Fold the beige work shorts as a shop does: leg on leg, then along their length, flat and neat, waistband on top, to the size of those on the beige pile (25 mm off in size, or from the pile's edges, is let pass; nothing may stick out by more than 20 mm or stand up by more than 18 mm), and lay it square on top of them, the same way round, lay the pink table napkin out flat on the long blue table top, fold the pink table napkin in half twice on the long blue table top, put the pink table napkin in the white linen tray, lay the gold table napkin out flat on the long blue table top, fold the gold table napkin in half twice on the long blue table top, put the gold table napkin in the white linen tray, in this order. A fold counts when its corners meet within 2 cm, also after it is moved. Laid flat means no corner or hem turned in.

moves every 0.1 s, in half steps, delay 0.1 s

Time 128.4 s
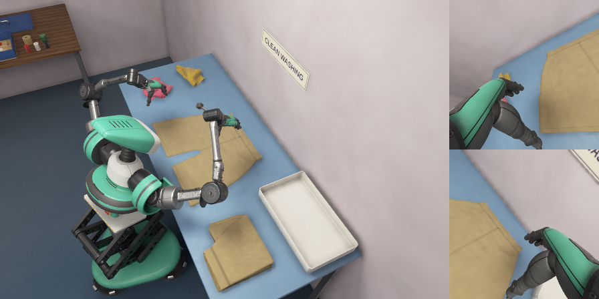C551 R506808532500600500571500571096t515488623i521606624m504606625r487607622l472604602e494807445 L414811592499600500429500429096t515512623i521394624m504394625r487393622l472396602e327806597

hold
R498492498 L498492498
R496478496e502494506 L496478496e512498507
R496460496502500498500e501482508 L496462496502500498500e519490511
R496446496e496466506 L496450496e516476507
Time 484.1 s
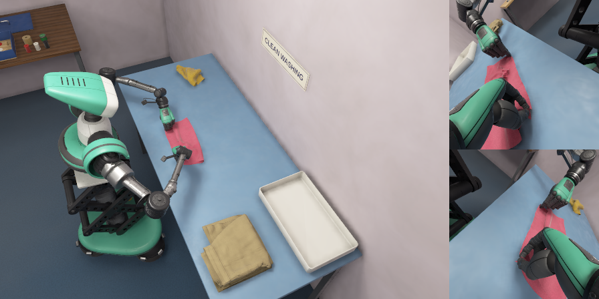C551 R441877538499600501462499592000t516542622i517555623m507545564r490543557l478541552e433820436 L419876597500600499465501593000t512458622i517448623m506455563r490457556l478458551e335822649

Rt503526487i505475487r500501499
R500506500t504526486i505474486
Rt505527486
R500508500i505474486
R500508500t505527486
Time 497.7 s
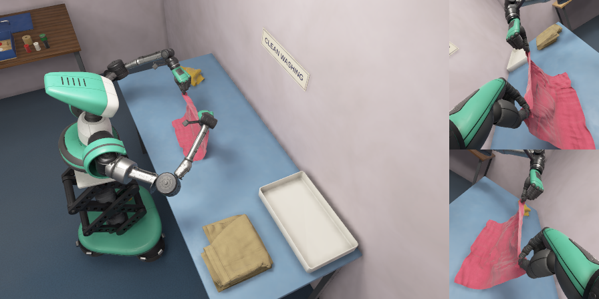C551 R477817549497598518485482597000t514543623i517553624m507545562r490543556l478541551e444806453 L448817612512598486436518574000t512457623i517448624m506455563r490457556l478458551e353807648

R531524516 L533524516
R533524516 L533524516
R533524516498500500500 L533524514502500502500
R533522514 L533524516
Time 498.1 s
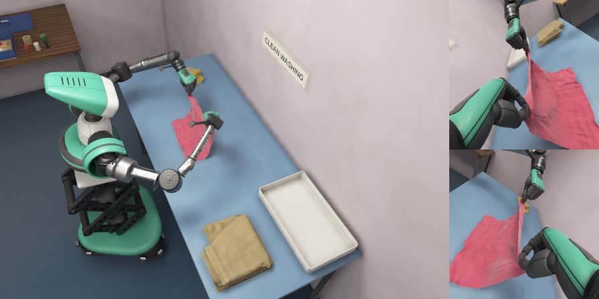C551 R484823553497599517484483597000t514543623i517553624m507545562r490543556l478541551e446807458 L455822615512598487436518575000t512457623i517448624m506455563r490457556l478458551e358809646

R533522516e506496528 L533522516
R533522516 L533522516
R533520516498500498500 L533522516502500500500
R533522516 L533522516
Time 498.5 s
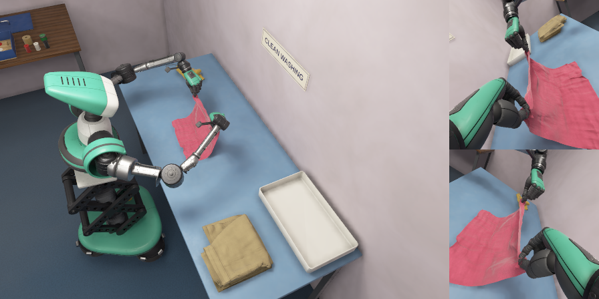C551 R492827556497599516484484597000t514543623i517553624m507545562r490543556l478541551e447807465 L463827619511599487436517575000t512457623i517448624m506455563r490457556l478458551e365809642

R535520516 L533520516
R535520516500502498500 L533520516502498500500
R533520516 L533520516
R533520516498500498500 L535520516502500502500
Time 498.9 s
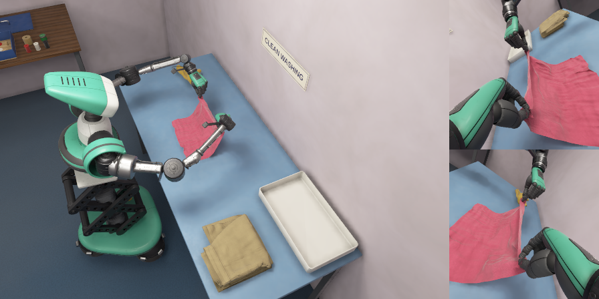C551 R498832559497599515484485598000t514543623i517553624m507545562r490543556l478541551e448807473 L469831622510599488435516575000t512457623i517448624m506455563r490457556l478458551e371809638

R535518518 L535520516
R531516516 L531518514i506529483
R527516512 L525516512
R521510509 L519510509
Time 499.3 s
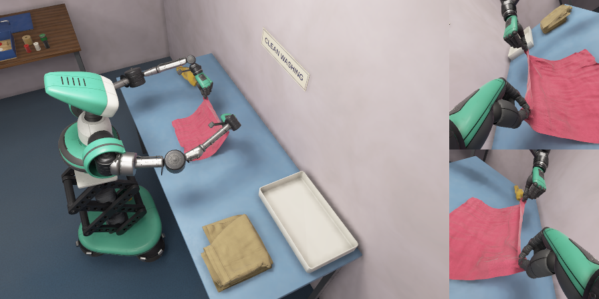C551 R506836563497599514484486598000t514543623i517553624m507545562r490543556l478541551e449806483 L477836625509599489435515575000t512457623i517448624m506455563r490457556l478458551e379808632

R514504507 L514506507
R506502504
L502500500502500500500
hold
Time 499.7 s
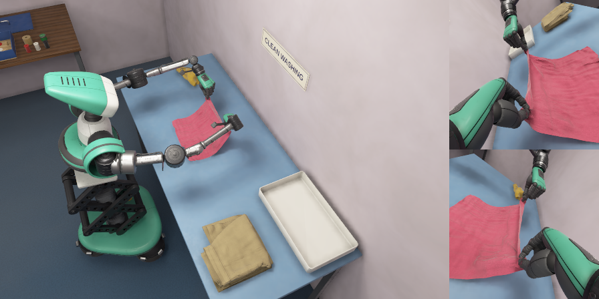C551 R508838564498599514484486598000t514543623i517553624m507545562r490543556l478541551e448804490 L480838626509599489435515575000t512457623i517448624m506455563r490457556l478458551e384806628

hold
hold
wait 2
R494498498498500500500 L494500500
R488500497 L490500499500502500500
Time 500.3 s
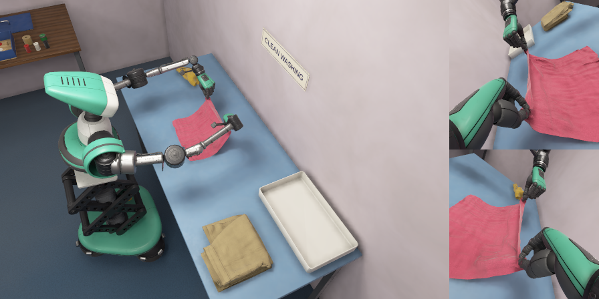C551 R508838564498599514484486598000t514543623i517553624m507545562r490543556l478541551e448804489 L480838627509599490435514575000t512457623i517448624m506455563r490457556l478458551e384806628

R480502495 L482502499
R472502494498500500500 L478502497502504502500
R465502492 L472504496502506502500
R461506490498500500500e501512450 L468506494502506502500e472508526
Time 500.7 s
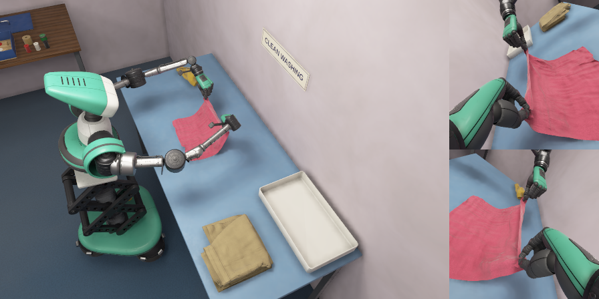C551 R505838563498599512484487598000t514543623i517553624m507545562r490543556l478541551e448807484 L476838626509599490436513576000t512457623i517448624m506455563r490457556l478458551e380808631

R459508489496500500500 L466508494502506502500e468508528
R459510489 L466508494502506502500
R459512489498500500500 L465510492500506502500
R461510488498500500500 L467512492500506502500
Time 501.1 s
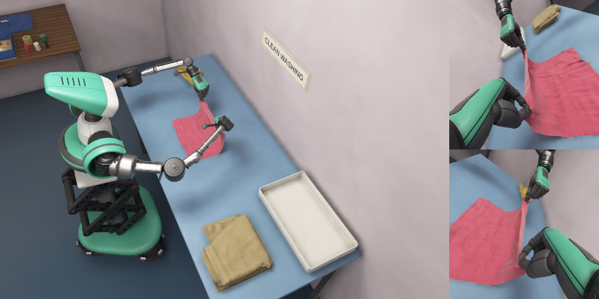C551 R497839562498599510484489598000t514543623i517553624m507545562r490543556l478541551e448810474 L470840625508599491440511579000t512457623i517448624m506455563r490457556l478458551e374810636

R463512488496498500500 L467512492502508502500
R463514488 L465514490502508504500
R463514486496498500500 L465514490502506502500
R465516486496496500500 L465516488502506502500
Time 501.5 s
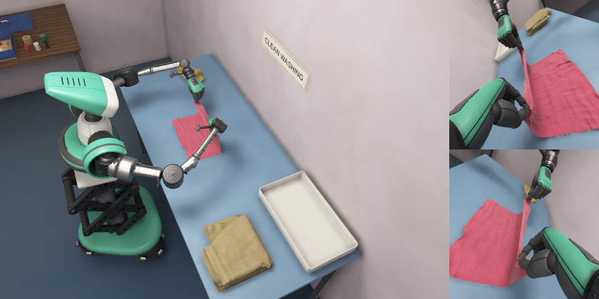C551 R488843559499600508483491598000t513543623i517553624m507545562r490543556l478541551e447812466 L462843623505600492444509582000t512457623i517448624m506455563r490457556l478458551e368813640

R465518486498494500500i506472484 L467518488502506502500
R467520486498494500500e492504472 L467520488502506502500
R467522486498496500500 L467522488502504502500
R469522486496496500500i506472484 L467522486502504502500
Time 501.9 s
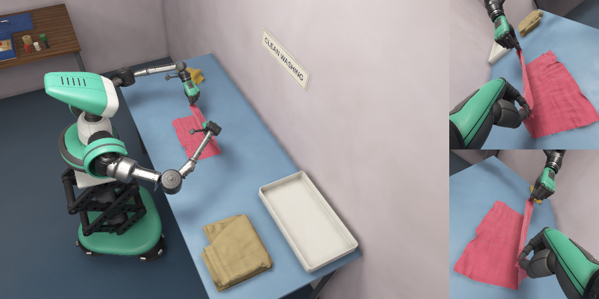C551 R481847556499600506480493598000t513543623i517553624m507545562r490543556l478541551e446814461 L455847621504600494447507585000t512457623i517447624m506455563r490457556l478458551e362816643

R469524486496494500500 L469524486502506502500
R471524486498494500500 L469526488502506502500
R473526488498494500500 L471526490502506502500
R473526488496494500500 L471528488502506502500
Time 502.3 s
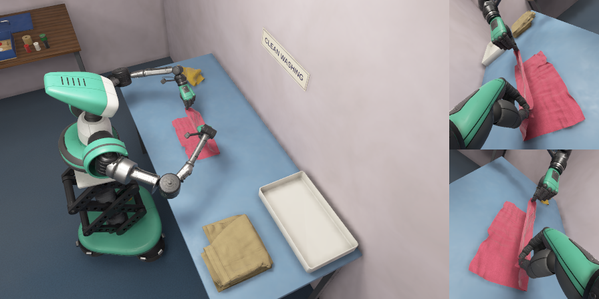C551 R474852553499600504476495597000t513543623i517553624m507545562r490543556l478541551e444815456 L449852618503600495450506587000t512457623i517447624m506455563r490457556l478458551e356818645

R471528488496494498500t506529485 L471528490502506502500e478502507
R473528488498494498500 L471530490502506502500
R475530488498494500500 L475528490504504502500
R477532487498496500500 L475532490504506502500
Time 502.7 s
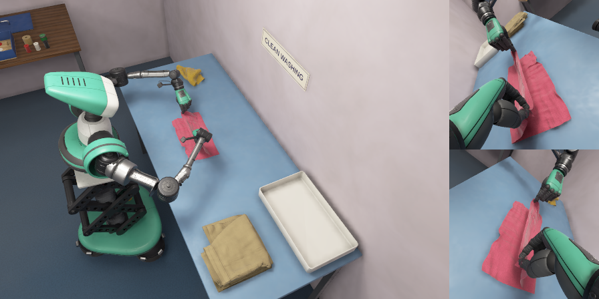C551 R468858551499600502472497596000t513543623i517554624m507545562r490543556l478541551e442817453 L443858615502600497454504589000t512457623i517447624m506455563r490457556l478458551e351819646

R477532489496496500500 L475534492502506502500
R477534489496494498500 L477534491502506502500
R479534489496494498500 L478534493502506502500
R481534489498494500500 L478534493502504502500
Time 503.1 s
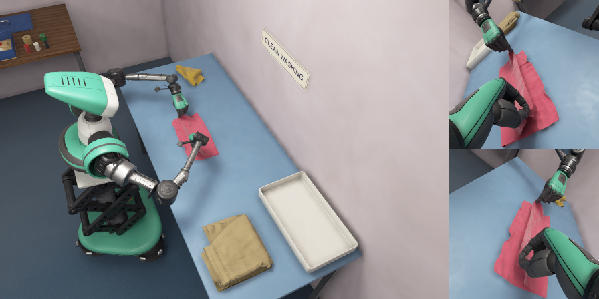C551 R464863549499600501469499595000t513543623i517554624m507545562r490543556l478541551e441820451 L438864613501600498457502590000t512457623i517447624m506455563r490457556l478458551e348821647

R483530491e495502490 L480532493502502502500
R483526491 L484526495
R490520493 L488520497
R494514494 L492516499
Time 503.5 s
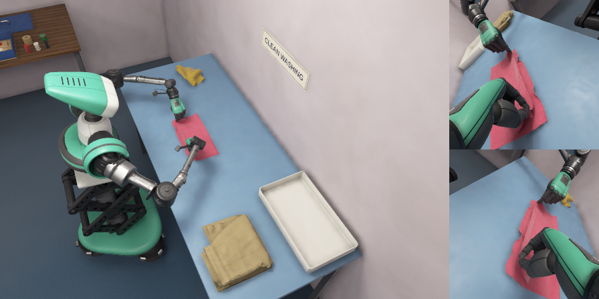C551 R459871547500600500466500594000t513543623i517554624m507545562r490543556l478541551e440821449 L433871611500600500459500591000t511456622i517447624m506455563r490457556l478458551e344823647

R498508498
hold
hold
hold
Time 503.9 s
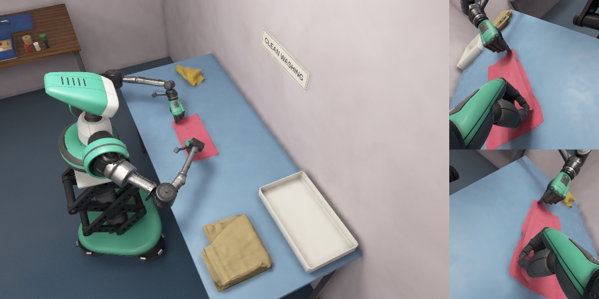C551 R458873547499600500466500594000t513543623i517554624m507545562r490543556l478541551e439821448 L432873611500600500459500591000t511456623i517447624m506455563r490457556l478458551e344823647

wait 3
R502500498 L498500500
L498502500
R500502498500500498500 L496502500
R498504498500498498500 L496504498
R496506496 L494504496
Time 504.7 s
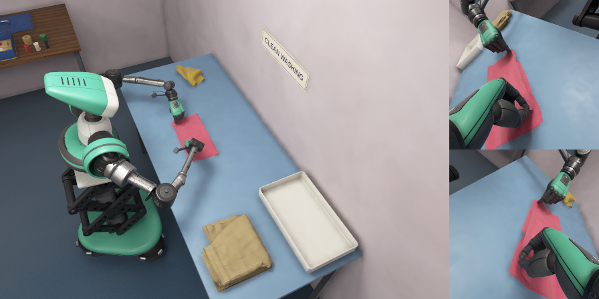C551 R457873547500600500466500594000t513543623i517554624m507545562r490543556l478541551e439821448 L432873611500600500459500591000t511456623i517447624m506455563r490457556l478458551e343823647

R496504496 L494504496
R498504498 L496502498
R500502500498498500500 L498500498
R500502500
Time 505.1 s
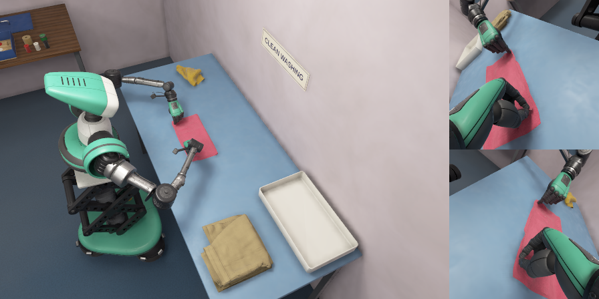C551 R456874547500600500465500594000t513543623i517554624m507545562r490543556l478541551e439822447 L431874610500600500459500591000t511456623i517447624m506455563r490457556l478458551e342823647

hold
hold
hold
R502498496t506526487i505474486m500500501 L498500504t507474487i505527485m500500501l500500501
R502498494t504513494i503486494m500500502r500499502l501500501 L496500506t506487494i503515493m500502503r500500503
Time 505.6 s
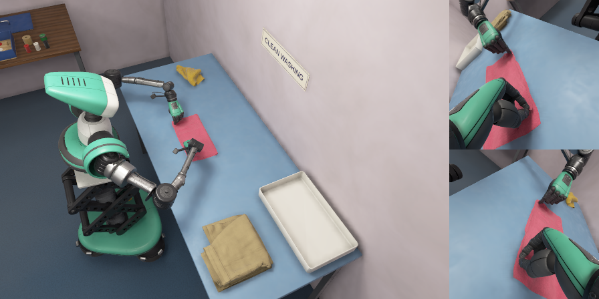C551 R456875547500600499464501593000t513543623i517554624m507545562r490543556l478541551e439822448 L431874610500600500459500591000t511456623i517447624m506455563r490457556l478458551e342823647

R502500494502500500500t503496500i500501500m500499507r500499505l501498505 L496500506t504504500i499499499m500500506r500504506l500501504
R501500492t502491502i499505502m499499510r500498505l501498507 L496500506502502498500t503508502i498495501m500500506r500504507l501502505
R503500492t501487502i496510501m499499509r500499504 L496500506t502514502i493489501m500500506r500502506
R502498494t501491502i498507501l500499504 L496498506500500500500t502510502i496493501m500500506r500500504
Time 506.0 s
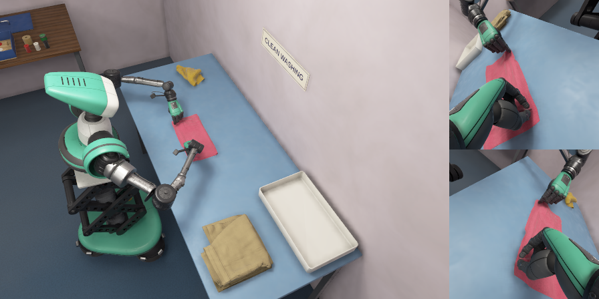C551 R457875545500600500465500594000t515537624i517558625m506543571r490542561l479539557e438822447 L430874611501600500460500592000t514462624i517443625m507456569r490461563l478460555e341823647

R502500496t500492500i498507500r500500502l500500502 L498498504t501509500i498492500m500500502l500500502
R502500494t500499500i500501500r500500502 L498500504t500501500i500499500m500500502
R502500494t500495500i500506500r500500502 L498500504t500504500i500495500l500500502
R502498494t500499500i500502500r500500502 L496498506t500501500i500498500r500500501
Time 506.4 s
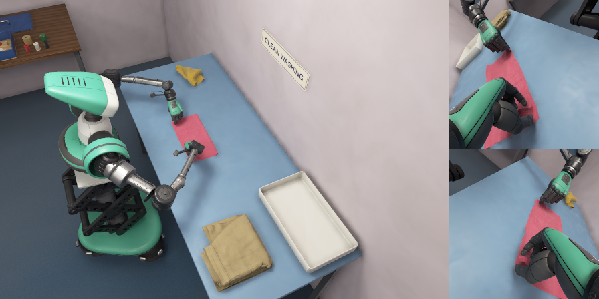C551 R457875544500600500465500594010t515529625i515564626m506543574r490541564l478539560e438822446 L430874612500600500460500591010t515471624i515436626m507456573r490460565l478460558e341823648

R502498494t500494500i500507500 L496498506t500506500i500493500
R502498494t500495500r500499501 L496500504
Rr500499501 L498500502l501501501
Lt500502500
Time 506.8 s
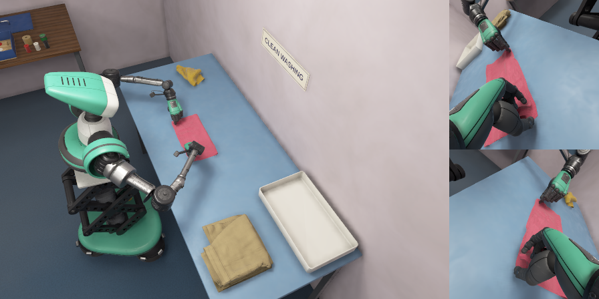C551 R458874543500600500465500594019t515524625i516570626m506543574r490541566l478539560e438821445 L429874613500600500460500591018t515476625i515430626m507456574r490460566l478460559e340823648

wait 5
R500498500502500500500 L500498500
R498494500 L500494500
R498490500504500500500 L500490500498500498500
R500488500504500502500 L500488500496500498500
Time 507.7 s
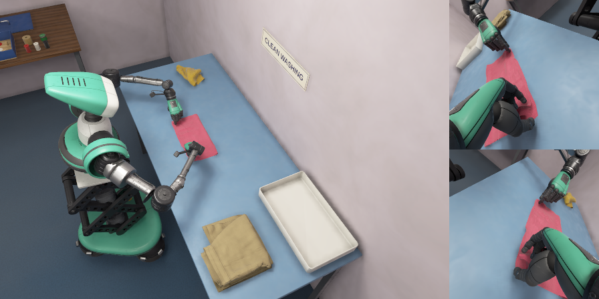C551 R458874543500600501465499593020t515522625i515571626m506543574r490540566l478539560e438821444 L429874613500600500460500591020t515477625i515429626m507456574r490460566l479461560e340823648

R500486500504500502500 L500486498494500498500
R500486502506500504500 L500484498494500496500
R498484504510500503500 L500486498492500497500
R500486504512500503500 L502486496488500495500
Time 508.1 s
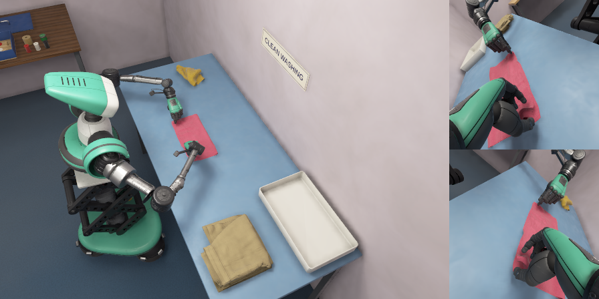C551 R457871543499600505464495593020t515522625i515571626m506543574r490540566l478539560e437821443 L429871613502600497460504591020t515477625i515429626m507456574r490460566l479461560e339822648

R502488506512500505500 L504490496488500495500e498496502
R505494508510500505500 L506492496490500495500
R505496508508500503500 L506496496492500497500
R502498506 L504500496494500498500
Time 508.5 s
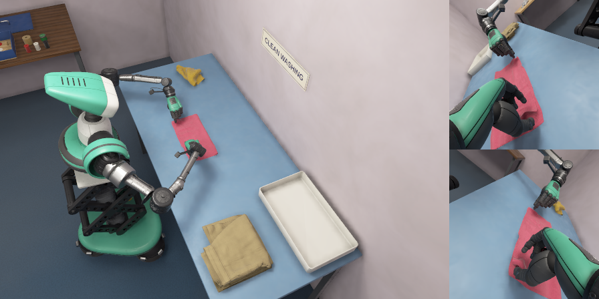C551 R458869545496599513465487593020t515522625i515571626m506543574r490540566l478539560e436822442 L430869612506599489460513591020t515477625i515429626m507456574r490460566l479461560e338822648

L502500498
R500500500502500500500
R500500500
hold
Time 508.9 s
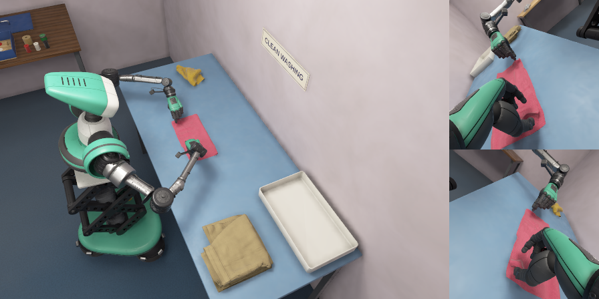C551 R458869546495599515465484592020t515522625i515571626m506543574r490540566l478539560e436822443 L431869611506599486460516590020t515477625i515429626m507456574r490460566l479461560e339823648

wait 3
R500500500498500500500
R500504500496500500500t500501500i500499500
R500506500494500498500
R500510500494500498500
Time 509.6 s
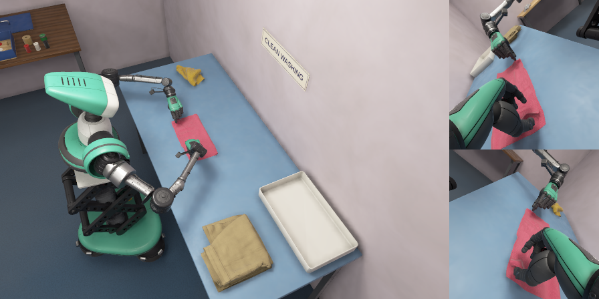C551 R458869546495599514465485592020t515523625i516571626m506543574r490540566l478539560e436822443 L431869611506599486460516590020t515477625i515429626m507456574r490460566l479461560e339823648

R498510502492500497500
R500512502492500497500t500502500i500499500
R500512502490500497500t500501500i499499500
R500514500490500497500t500502500
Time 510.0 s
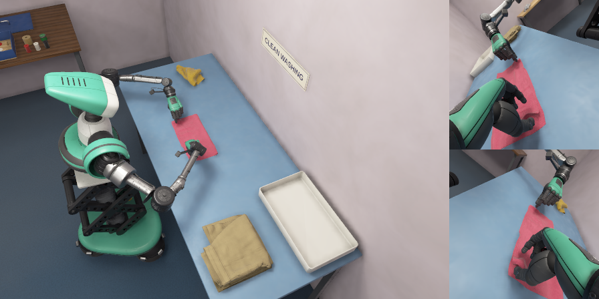C551 R458871546497599509465490593019t515523625i516570626m506543574r490540566l478539560e437822445 L431869611506599486460515590020t515477625i515429626m507456574r490460566l479461560e339823648

R500512502492500497500t500501500i500499500
R500510502494500496500
R498508500494500498500
hold
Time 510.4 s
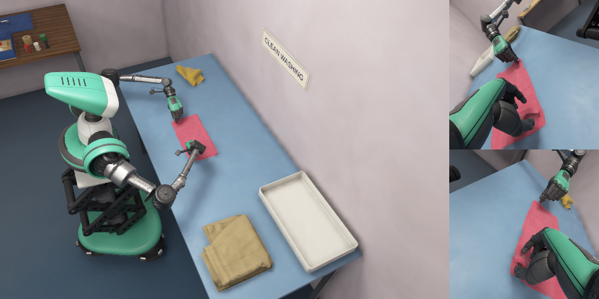C551 R459874546499600503464497593016t515525625i515570626m506543574r490540566l478539560e438823447 L431869611506599486460515590020t515477625i515429626m507456574r490460566l479461560e339823648

R500502500498500500500
hold
hold
hold
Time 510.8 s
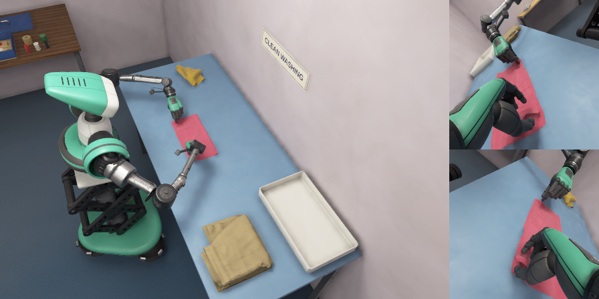C551 R459875546499600500464499593016t515525625i516569626m506543574r490540566l478539560e439823448 L431869611506599486460516590020t515477625i515429626m507456574r490460566l479461560e339823648

Rt500502499i500497499
Rt500508498i500492498m500500499r500500499l501500499
Rt500502500i500498500m500500501r499500500l501500500
Rt500506499i500494499m500500499r500500499l500500499
Rt501511497i502489497m500500497r500500497l500500497
Rt500501500i500499500m500501500r500500501l500500501
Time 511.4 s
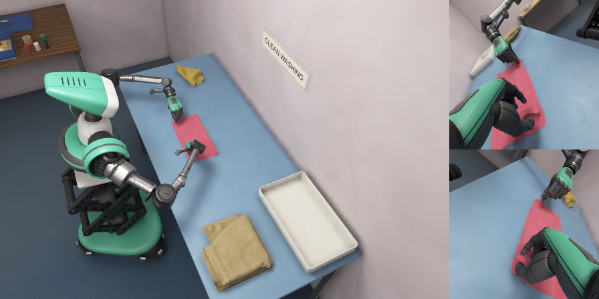C551 R459875546499600500464499593010t515530624i516565625m506543574r490540566l479539559e439823448 L431869611506599486460516590020t515477625i515429626m507456574r490460566l479461560e339823648

Rt500503499i500497499m500501500r500500499l501500500
Rt500507498i500493498m500500498r500501498l500501498
Rt502518493i503482493r500500497l501500497
Rt502520492i503481492m500500497r500500497l501500497
